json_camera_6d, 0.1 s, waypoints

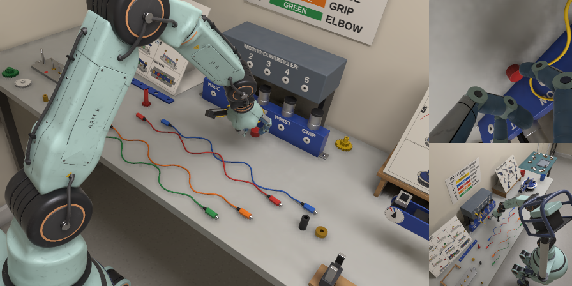R 97 -32 1130, 17 44 88, 49 -81 31, 50, tips 0 28 101, 31 18 147, -31 18 146. Base. Camera 729, 8 -77 -64
{"arm": {"position": [0.097, -0.032, 1.130], "rotation": [-0.854, -0.378, 0.358, 0.491, -0.814, 0.312], "gripper": 0.050, "thumb": [0.000, 0.028, 0.101], "index": [0.031, 0.018, 0.147], "middle": [-0.031, 0.018, 0.146]}, "base": [0.000, 0.000, 0.000]}

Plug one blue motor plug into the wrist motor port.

{"arm": {"position": [0.107, -0.028, 1.156], "rotation": [-0.855, -0.376, 0.357, 0.489, -0.812, 0.317], "gripper": 0.050, "thumb": [0.000, 0.028, 0.102], "index": [0.031, 0.018, 0.147], "middle": [-0.031, 0.018, 0.146]}, "base": [0.000, 0.001, 0.000]}
